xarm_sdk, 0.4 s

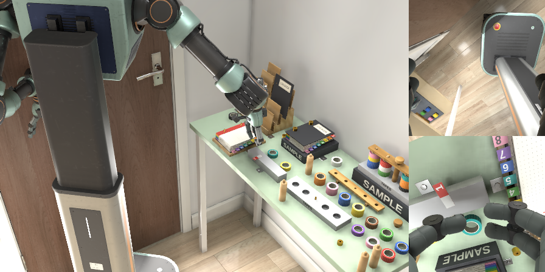R 300 -492 82, 7 -6 -100, 90 43 3, 17, tips 0 -19 130, 12 15 131, -12 15 131. L 139 242 139, -1 1 -100, -2 -100 -1, 126, tips 0 75 145, 12 -74 147, -12 -74 147. Base. Camera -1242 -590 1206, 80 15 -58, 17 -98 -2
right.set_servo_cartesian([299.6, -492.2, 81.8, 178.1, 4.8, 115.2])
right.set_gripper_position(114)
right.move_thumb(0.0, -19.1, 129.7)
right.move_index(11.5, 14.8, 131.0)
right.move_middle(-11.5, 15.1, 130.9)
left.set_servo_cartesian([139.2, 241.7, 138.7, -179.4, 0.4, -1.2])
left.set_gripper_position(850)
left.move_thumb(0.0, 75.1, 145.4)
left.move_index(11.5, -74.1, 146.5)
left.move_middle(-11.5, -74.1, 146.5)
base.move(0.0, 0.0, 0.0)

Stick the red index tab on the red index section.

right.set_servo_cartesian([268.9, -500.1, 72.1, 178.1, 5.5, 111.2])
right.set_gripper_position(86)
right.move_thumb(0.0, -15.6, 129.6)
right.move_index(11.5, 14.9, 130.1)
right.move_middle(-11.5, 14.2, 131.0)
